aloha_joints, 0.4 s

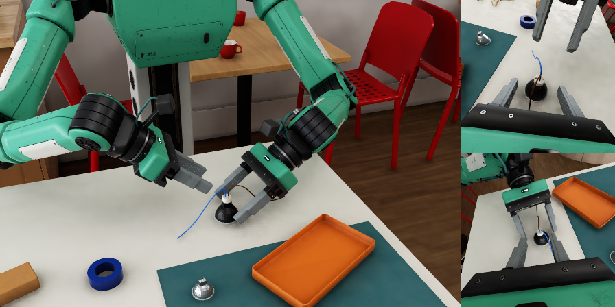R joints 44 33 -33 95 -93 78 -43, 638 -122 945, 11 76 -64, 99 -14 0, 42. L joints 46 15 -46 83 -100 66 -47, 646 -67 877, 5 -82 -57, -100 -5 0, 75. Torso joints 607. Camera 1302 -341 1415, -79 33 -52, 38 92 0
[0.805, 0.262, -0.800, 1.445, -1.737, 1.150, -0.815, 0.68, 0.775, 0.577, -0.582, 1.664, -1.621, 1.367, -0.756, 0.38, 0.607]

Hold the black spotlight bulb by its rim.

[0.794, 0.248, -0.811, 1.419, -1.746, 1.128, -0.836, 0.68, 0.775, 0.578, -0.581, 1.666, -1.620, 1.367, -0.754, 0.38, 0.607]
